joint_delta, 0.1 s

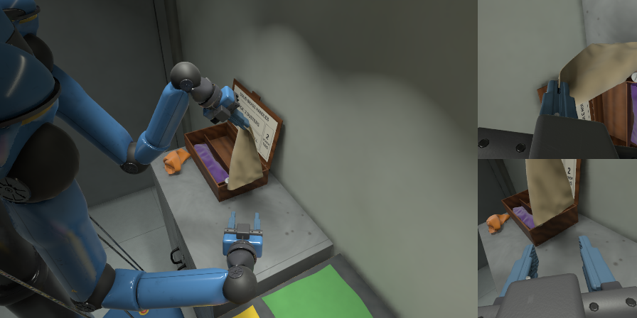R joints 32 -11 113 76 -91 -78, 446 -191 222, 55 80 -25, 83 -56 0, 55. L joints -29 25 126 -11 -109 -96, 553 -2 392, 66 -17 -73, -63 40 -67, 2. Torso joints 844. Base. Camera 171 -632 880, 38 66 -65, 87 -50 0

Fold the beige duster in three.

L513499497534501427499 B500500500
